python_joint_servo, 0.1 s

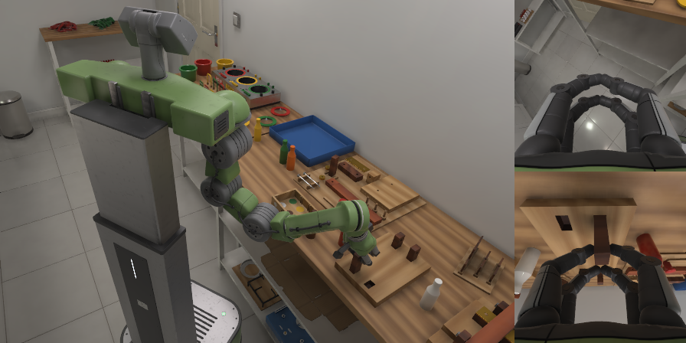R joints 93 -8 60 77 144 153 -25, 169 -637 100, 43 -19 -88, 45 89 3, 17, tips 19 -14 144, 18 19 146, -18 7 146, -18 -7 146. L joints 31 -24 60 110 45 -125 103, 459 419 184, 62 35 -70, 12 -93 -35, 0, tips 18 6 140, 18 -3 142, -18 -5 141, -18 4 141. Torso joints 664. Base. Camera -671 -682 961, 72 37 -59, 48 -88 4
right.servo_j([1.619, -0.144, 1.054, 1.340, 2.515, 2.678, -0.431])
right.gripper.move(0.017)
right.move_thumb(0.019, -0.014, 0.144)
right.move_index(0.018, 0.019, 0.146)
right.move_middle(-0.018, 0.007, 0.146)
right.move_ring(-0.018, -0.007, 0.146)
left.servo_j([0.541, -0.424, 1.041, 1.920, 0.781, -2.175, 1.797])
left.gripper.move(0.000)
left.move_thumb(0.018, 0.006, 0.140)
left.move_index(0.018, -0.003, 0.142)
left.move_middle(-0.018, -0.005, 0.141)
left.move_ring(-0.018, 0.004, 0.141)
torso.move(0.664)
base.move(0.000, 0.000, 0.000)

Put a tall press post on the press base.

right.servo_j([1.619, -0.144, 1.051, 1.342, 2.519, 2.675, -0.429])
right.gripper.move(0.029)
right.move_thumb(0.019, -0.023, 0.145)
right.move_index(0.018, 0.026, 0.146)
right.move_middle(-0.018, 0.019, 0.146)
right.move_ring(-0.018, -0.019, 0.146)
left.move_thumb(0.018, -0.009, 0.129)
left.move_index(0.018, 0.023, 0.122)
left.move_middle(-0.018, 0.022, 0.121)
left.move_ring(-0.018, -0.022, 0.122)
